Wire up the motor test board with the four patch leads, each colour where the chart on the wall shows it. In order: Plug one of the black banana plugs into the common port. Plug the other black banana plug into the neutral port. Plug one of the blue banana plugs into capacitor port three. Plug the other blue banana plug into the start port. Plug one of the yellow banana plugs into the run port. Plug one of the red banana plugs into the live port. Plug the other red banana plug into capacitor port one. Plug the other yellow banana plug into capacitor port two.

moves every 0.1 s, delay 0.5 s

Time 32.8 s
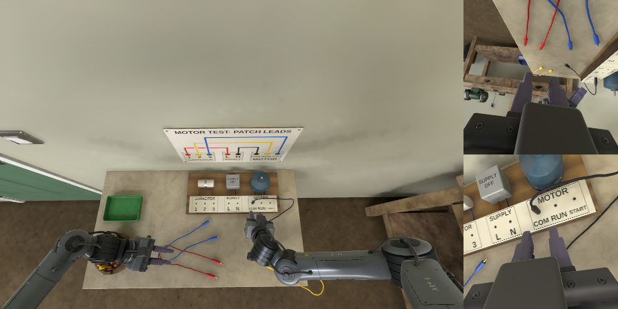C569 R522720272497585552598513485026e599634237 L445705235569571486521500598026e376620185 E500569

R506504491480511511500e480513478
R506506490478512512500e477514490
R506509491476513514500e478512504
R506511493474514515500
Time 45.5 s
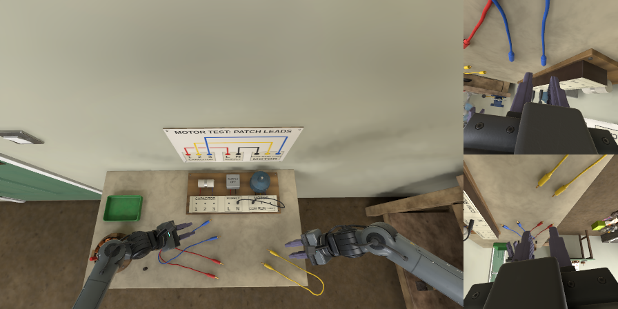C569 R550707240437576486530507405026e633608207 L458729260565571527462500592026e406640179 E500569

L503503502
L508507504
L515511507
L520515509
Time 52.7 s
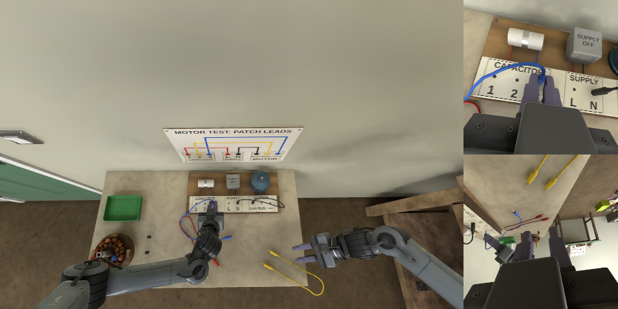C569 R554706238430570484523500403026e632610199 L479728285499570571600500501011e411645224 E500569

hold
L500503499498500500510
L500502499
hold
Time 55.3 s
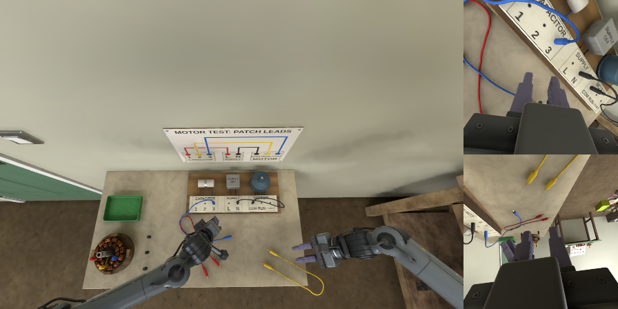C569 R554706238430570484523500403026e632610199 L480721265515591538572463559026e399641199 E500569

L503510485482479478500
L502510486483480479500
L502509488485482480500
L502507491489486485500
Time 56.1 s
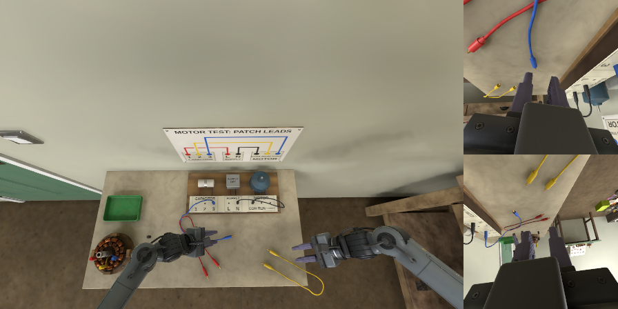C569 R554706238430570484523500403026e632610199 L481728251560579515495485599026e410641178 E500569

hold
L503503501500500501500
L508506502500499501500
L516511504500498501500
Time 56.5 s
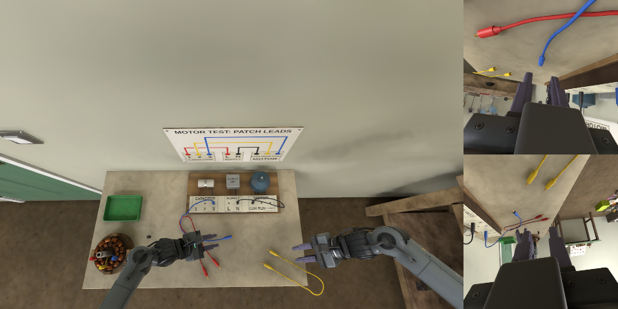C569 R554706237430570484523500403026e632610199 L482730248570570516478500598026e413642178 E500569

L521515505500498501500
L522517505
L519517505500499501500
L512515504
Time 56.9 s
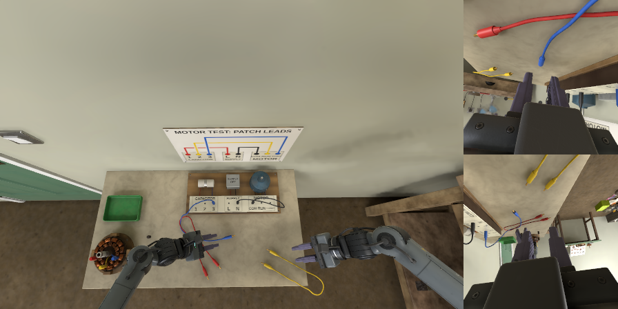C569 R554706237430570484522500403026e632610199 L483731249570570516478500598026e413642178 E500569

L506512501
L502508500500499500500
L501505501
L500503501
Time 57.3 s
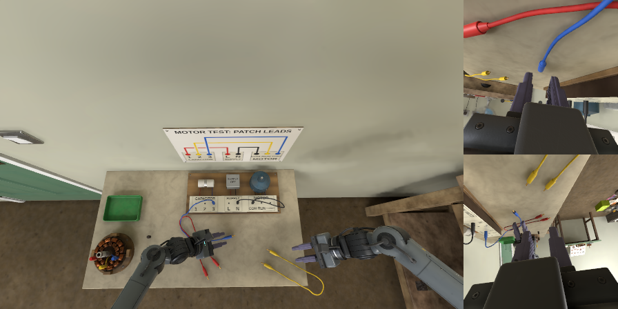C569 R554706238430570484522500403026e632610199 L491737250569570517476500597026e420645181 E500569

hold
hold
L500501500500500500474
hold
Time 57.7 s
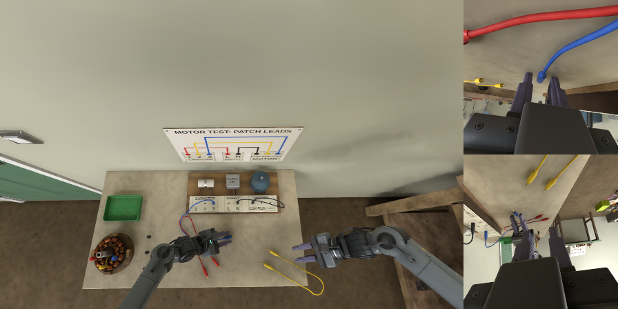C569 R554706238430570484522500403026e632610199 L495742251568571518475500597026e424646184 E500569

hold
hold
hold
hold
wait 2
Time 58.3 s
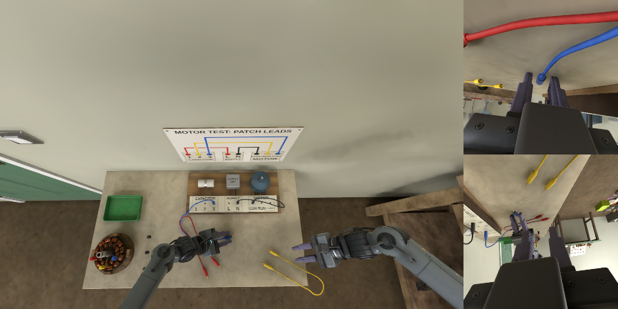C569 R554706238430570484522500403026e632610199 L495743251568571518475500597026e425647185 E500569

L500494501502502502500e494498498
L500485502504504504500
L502476501507508507500
L506471503511513510500
L513474507514518513500
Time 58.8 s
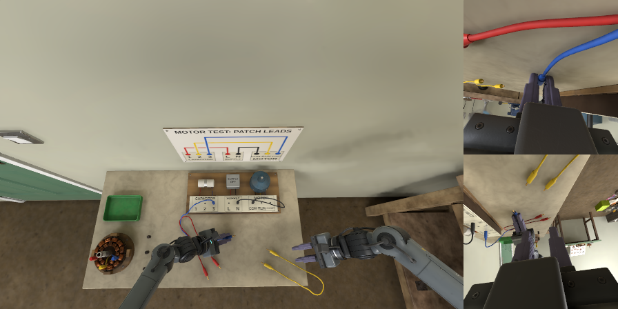C569 R554706237430570484522500403026e632610199 L495743251568571518475500597011e425647185 E500569

L520480512517521516500
L525485515519522517500
L527487516520523518500e500507525
L527487517520524519500e500507533
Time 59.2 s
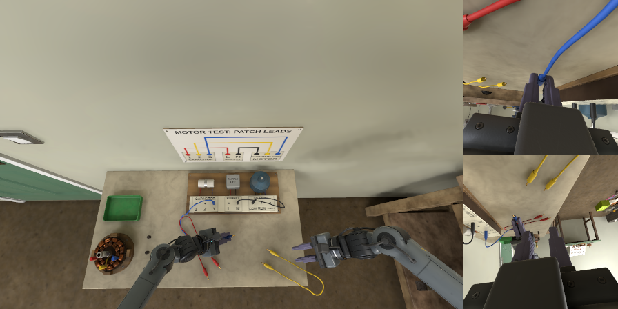C569 R554706238430570484523500403026e632610199 L495737252565574518482492598011e421645182 E500569

L527486518520524519500e503507539
L528486517520524518500e506506545
L528487517520524518500e509504552
L528486518520524519500
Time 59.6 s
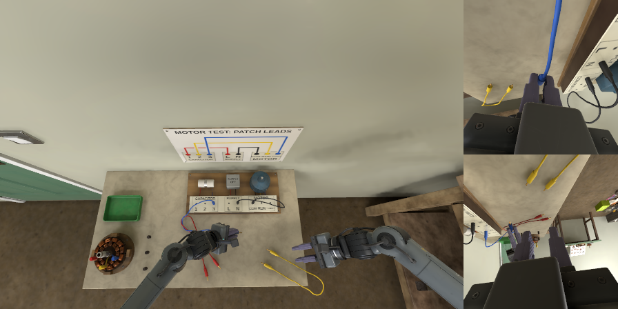C569 R554706238430570484522500403026e632610199 L503727257552583520517467593011e420646185 E500569

L528485518520524519500
L528485517520524519500
L528487517520524518500
L526493518519523518500
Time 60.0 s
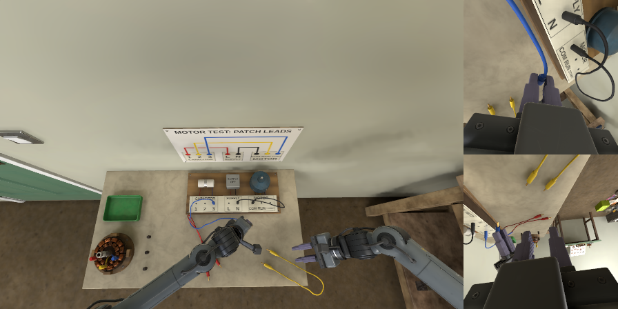C569 R554706238430570484522500403026e632610199 L515721264536588530559453565011e421649202 E500569

L523500520519523518500e532484539
L517511521518522517500e529485529
L510521520515518514500e526490515
L506523513510512509500
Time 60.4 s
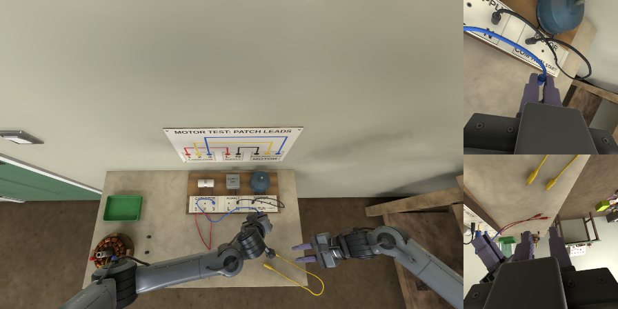C569 R554706238430570484522500403026e632610199 L528715272525585546589461523011e430647227 E500569

L503519507505507505500
L501513502502504503500
L500508500500501501500
L500504499
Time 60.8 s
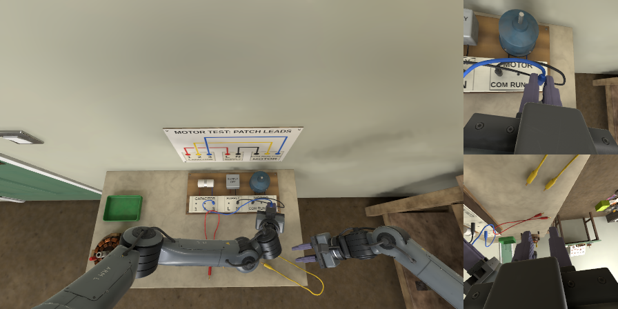C569 R554706238430570484522500403026e632610199 L538715282522575563597488481011e444641244 E500569

hold
hold
hold
L500502499
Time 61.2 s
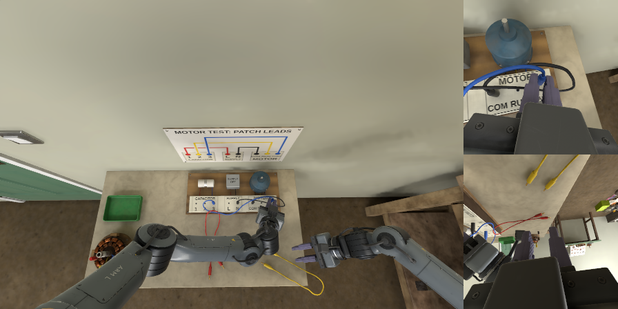C569 R554706238430570484523500403026e632610199 L540723286523570567595500467011e451640245 E500569

L499504499
L500504499
L500504500
L500504500
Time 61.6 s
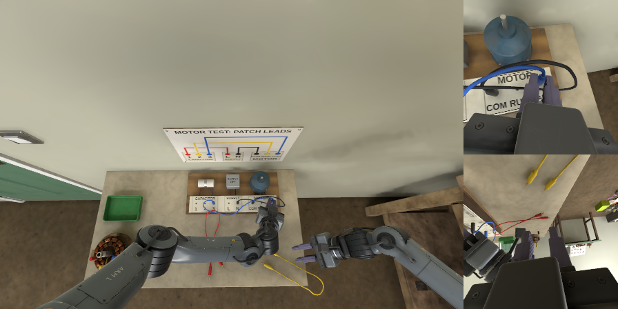C569 R554706238430570484522500403026e632610199 L540724286523571567595500468011e451640244 E500569

L500504500
hold
hold
L500503500
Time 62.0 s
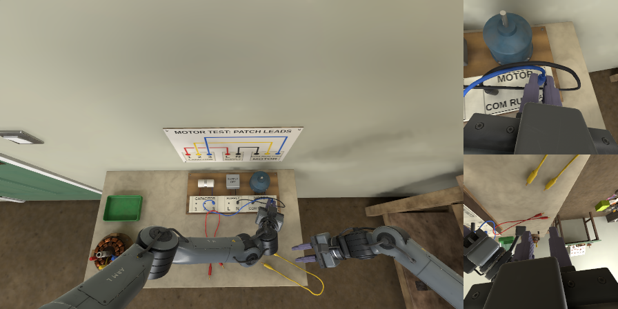C569 R554706238430570484522500403026e632610199 L539726285523571567595500468011e452640243 E500569

L500506499
L500507499
L500508499
L500508499
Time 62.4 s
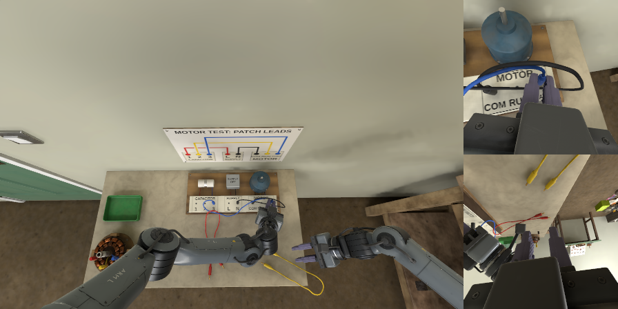C569 R554706238430570484523500403026e632610199 L539727285523571567595500468011e453640242 E500569

L500509499
hold
hold
hold
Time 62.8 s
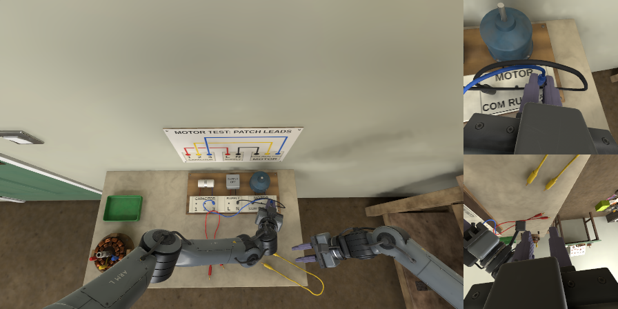C569 R554706238430570484523500403026e632610199 L539729285523570567595500468011e454641241 E500569

hold
L499503499499501500510
L499502499
hold
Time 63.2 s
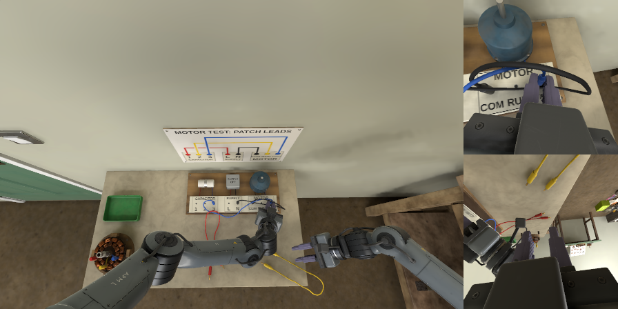C569 R554706238430570484522500403026e632610199 L540730285523570568595500468011e455641240 E500569

hold
hold
hold
hold
L499500500
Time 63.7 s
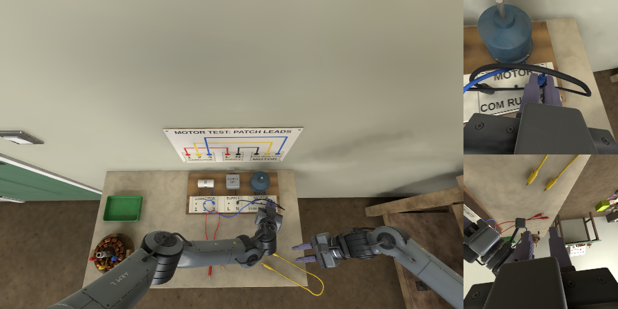C569 R554706238430570484522500403026e632610199 L539730285524570568595500467011e454641240 E500569

L498497497
L497493493500499500500
L496485487498498499500
L492479482495496498505
L484478479491492495500e469502505
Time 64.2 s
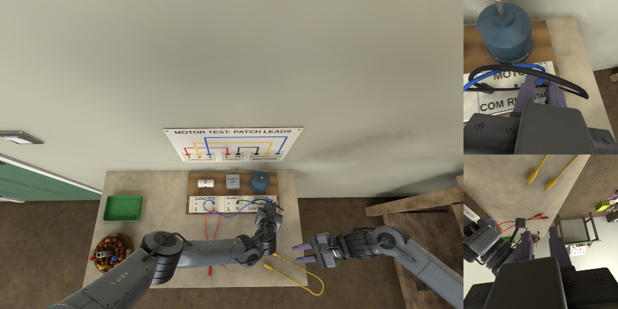C569 R554706238430570484523500403026e632610199 L539731285524570567594500467021e454641240 E500569

L475480477486487491500e459504498
L462485477481483489500e446508483
L453491476477481487500e437510464
L448495477476480486500e437508447
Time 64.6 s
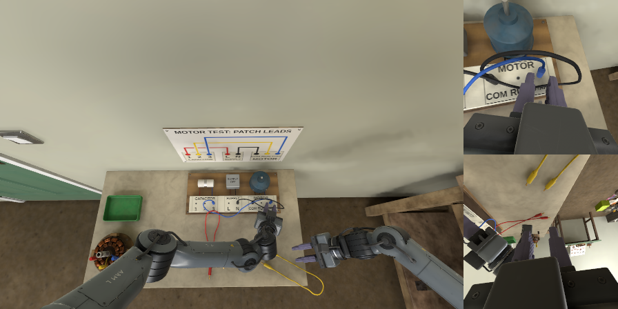C569 R554706238430570484522500403026e632610199 L538726280523572566595498469021e451641241 E500569

L447495478477479486500e442502439
L450495479479481487500e453495444
L455495481480483489500e467493445
R499503498500503500500 L457495482480483489500e481493443
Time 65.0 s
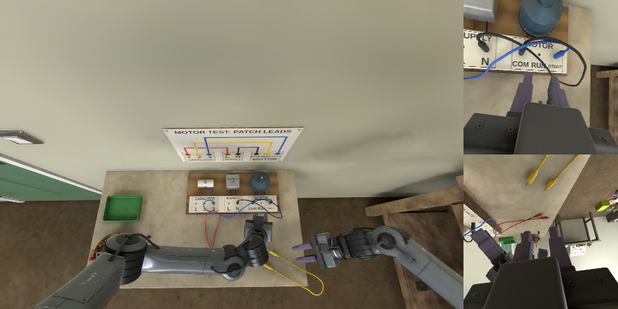C569 R554706238430570484522500403026e632610199 L524718270521583551598479493026e432643239 E500569

R498508494500506500500 L457496481480483489500e489493448
R495514488500510500500e495504480 L455496479480483488500e491491461
R491525481500518500500e489506465 L452494479478481487500e486489474
R488535473500525500500 L449493477475480487500e478485484
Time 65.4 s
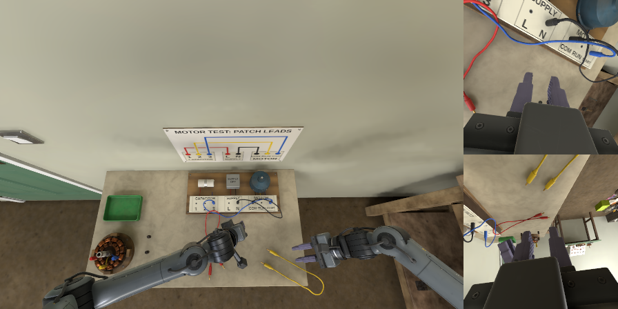C569 R554706237430570484523500403026e632610199 L502715260528592528588464531026e407644215 E500569

R488539469500528499500 L448493475475480486500
R490537471500526499500 L449492477475480486500
R493527477500520499500 L452491479476481486500e468475494
R496517487501513499500 L457492484479482488500e473476495
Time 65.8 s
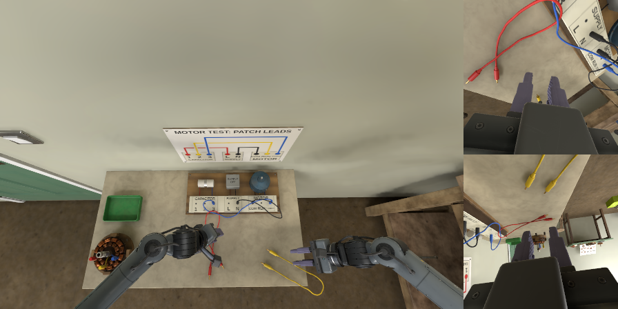C569 R552711234429570493510500400026e631610194 L482712252540591509568464564026e400641193 E500569

R499508495501506499500 L469494489484486491500
R500502498 L481496492490492494500
L492499497496496497500
L498500500499499499500
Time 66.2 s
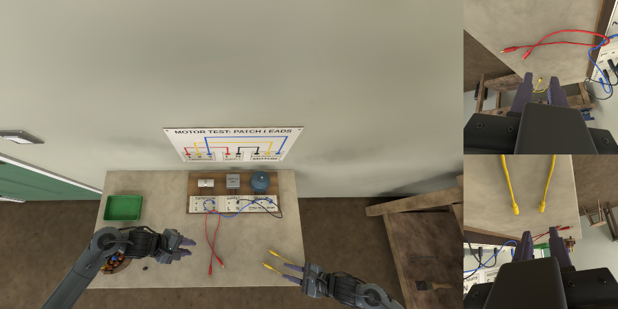C569 R547727221431570520472499404026e621615174 L459709241558581491538483591026e388632186 E500569

hold
R500500500
R499501500
R496503502
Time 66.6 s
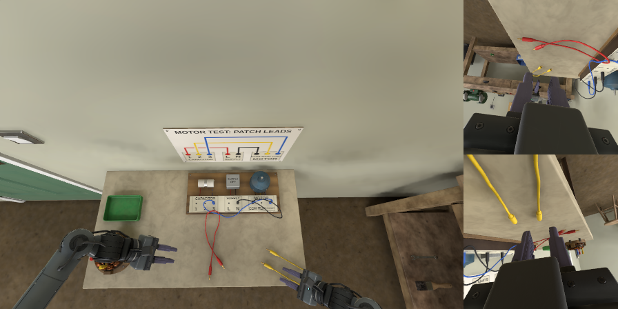C569 R547730219434571526464500407026e616616168 L447706236570571487520499598026e380624184 E500569

R491507504
R484512506e482517498
R480516508499499500500e476522499
R479517508e475522501
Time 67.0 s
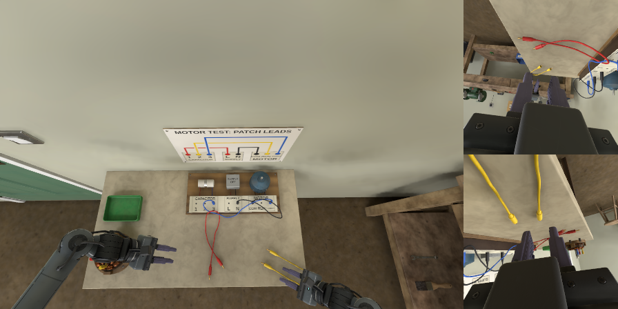C569 R547730219434571526464500407026e616616168 L447706236570570487520499598026e380624184 E500569

R482517508500499500500e476519502
R488515504
R494512502
R498509501
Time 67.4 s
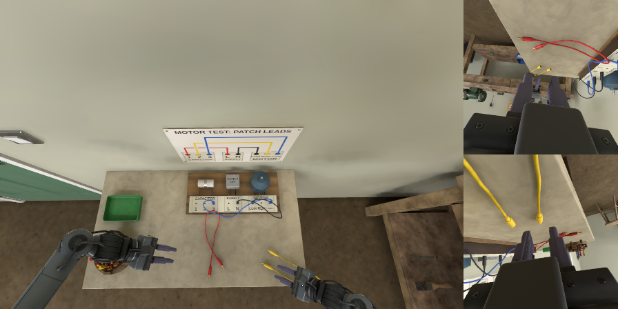C569 R541734221434571526464500407026e611620168 L447706237570570487520499598026e380624184 E500569

R499505500
R500502500
hold
hold
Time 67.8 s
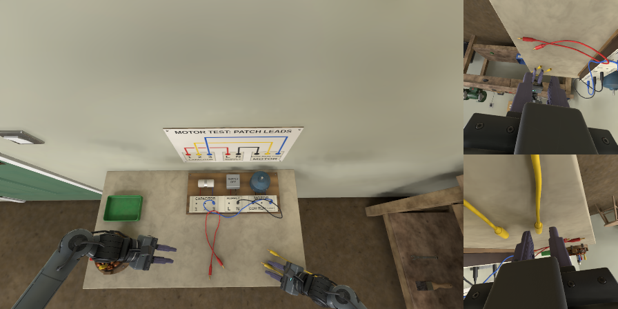C569 R535741224433570525465500406026e601629169 L447706236570570487520499598026e380624184 E500569

R500501500500500500474
hold
hold
hold
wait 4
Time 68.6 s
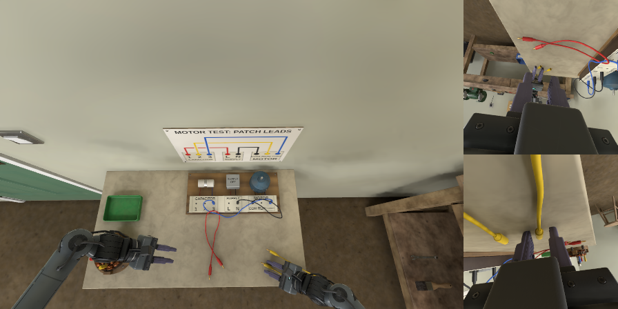C569 R534743224433570525465500406026e600631170 L447706236570570487520499598026e380624184 E500569

hold
hold
R500494500501499498500
R500486500502496496500
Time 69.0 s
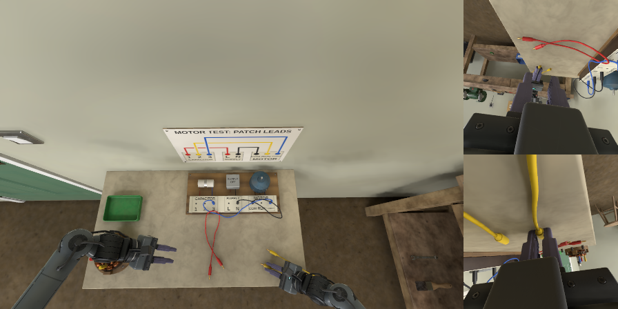C569 R534743224433570525465500406010e600631170 L447706237570570487520499598026e380624184 E500569

R500477503505492493500
R500471507508489489500
R499474515511485485500
R498480524513481481500
R498485532515479479500
R497487534516478478500
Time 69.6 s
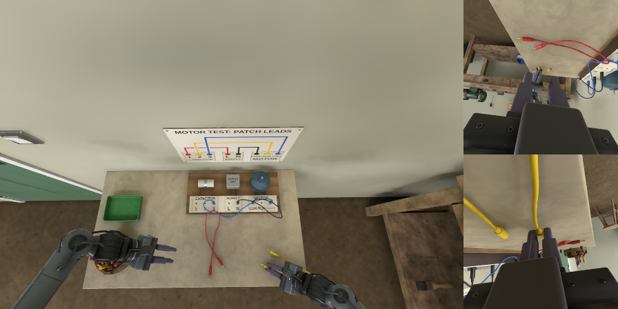C569 R534740224435572524468502405010e602629169 L447706236570570487520499598026e380624184 E500569

R498487534516478478500
R498487535515478478500e499511519
R497487536516478478500e497513522
R497486536516478478500e495513522
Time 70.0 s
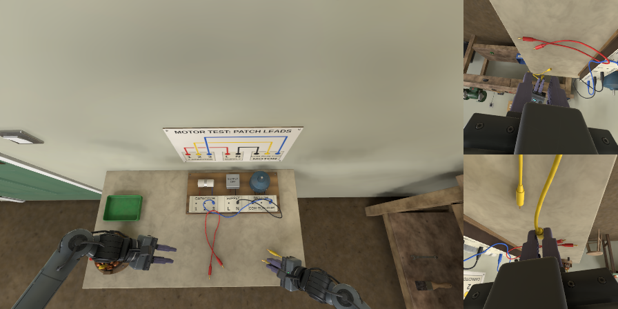C569 R534729230447582523493522403010e607624168 L447706236570570487520499598026e380624184 E500569

R497486535516478478500e494514526
R497486536516478477500e493515530
R497485537516478477500e491515533
R496486536516478478500e489514534
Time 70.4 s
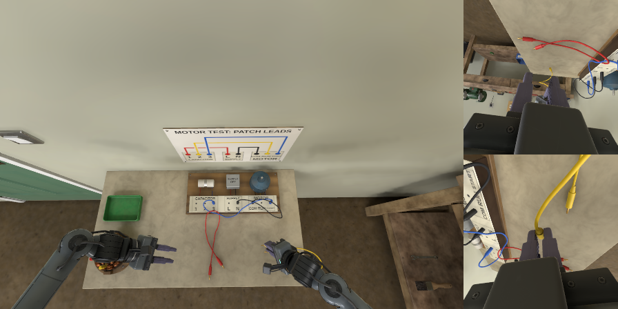C569 R533723246468590529536540416011e607628176 L447706236570570487520499598026e380624184 E500569

R497493535516478478500e487513532
R498502533515479478500e486511529
R499513529514481481500
R499521524512484484500
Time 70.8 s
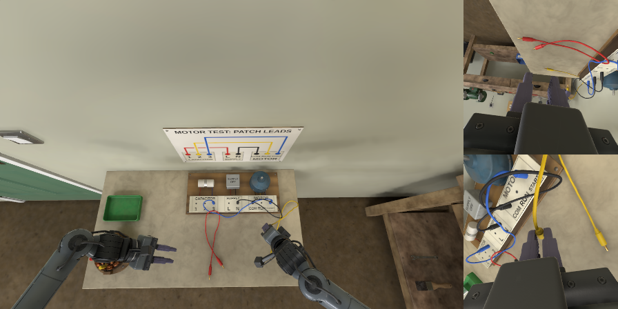C569 R532717262487589544575538445011e605634187 L447706237570570487520499598026e380624184 E500569

R499522515508489489500
R500518508504494494500
R501512503
R500508500
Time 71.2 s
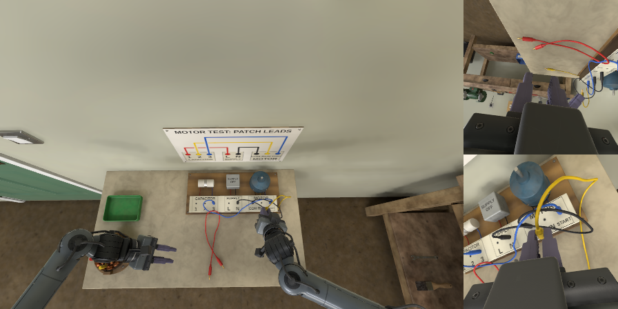C569 R530714277497579561597517482011e600640202 L447706236570570487520499598026e380624184 E500569

hold
hold
hold
hold
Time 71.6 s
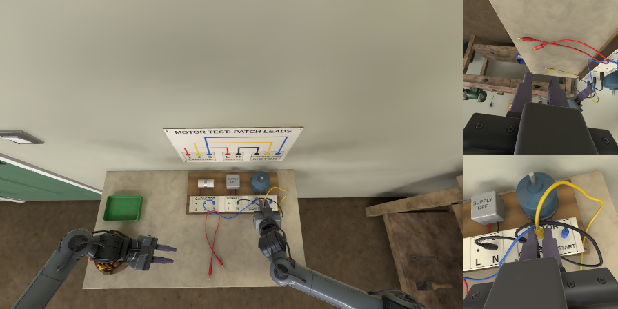C569 R530723285499571571600501501011e594643207 L447706236570570487520499598026e380624184 E500569

R502502500
R503504501
R502505501
R500504500
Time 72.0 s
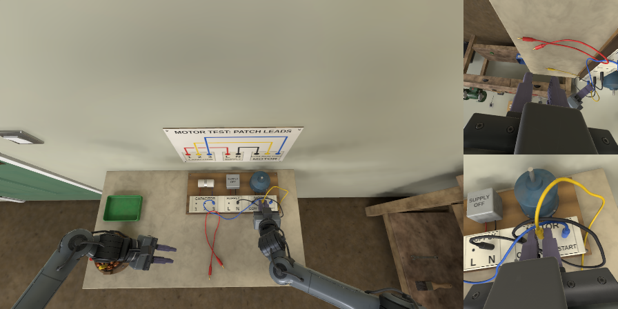C569 R530725285499571571600500501011e593643207 L447706236570570487520499598026e380624184 E500569

R500504500
R500504500
R500503500
hold
hold
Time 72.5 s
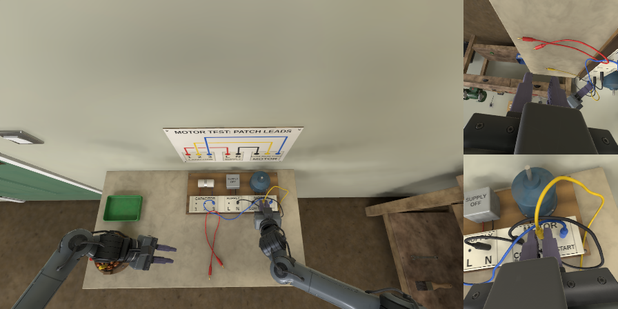C569 R531726285499571571600500501011e593643207 L447706237570570487520499598026e380624184 E500569

hold
hold
hold
hold
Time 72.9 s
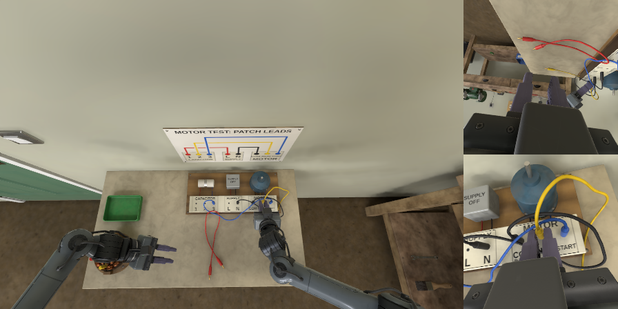C569 R531727285499571571600501501011e593644207 L447706236570570487520499598026e380624184 E500569

R501503500
R501506500
R501508500
R501509500
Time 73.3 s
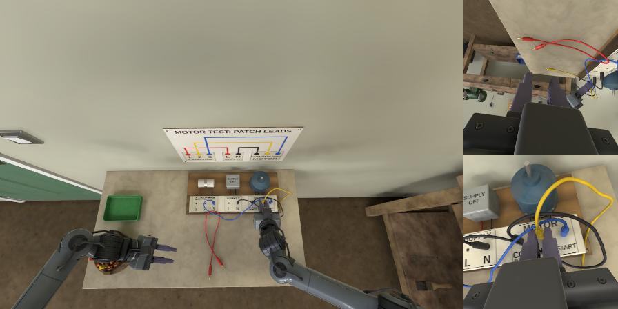C569 R531727285499571571600501501011e593644207 L447706236570570487520499598026e380624184 E500569

R501508500
R501510500
hold
R501508499
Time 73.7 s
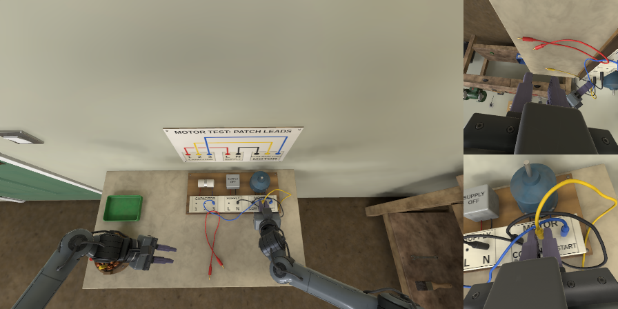C569 R531728285499570571600501501011e592644207 L447706236570570487520499598026e380624184 E500569

hold
hold
hold
hold
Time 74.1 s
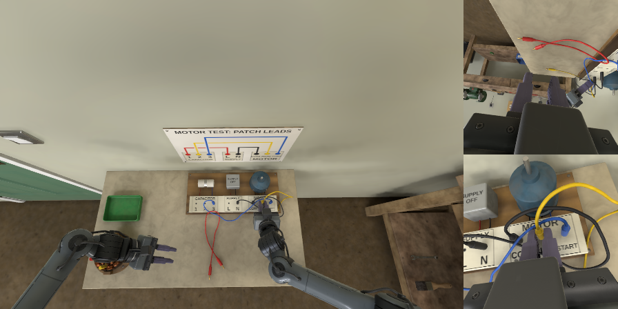C569 R530730285499569572600501501011e591644207 L447706236570570487520499598026e380624184 E500569

hold
hold
hold
hold
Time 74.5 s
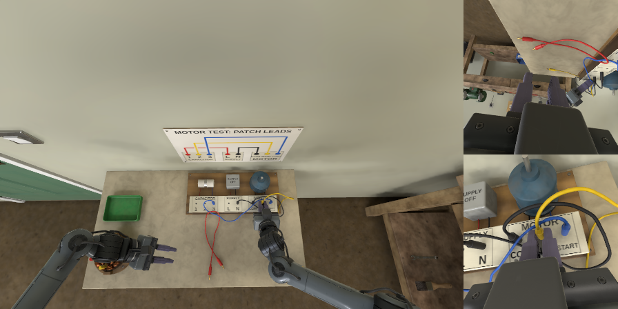C569 R530731285499570572600501501010e591644207 L447706237570570487520499598026e380624184 E500569

hold
hold
R501503499499500499510
R501502499
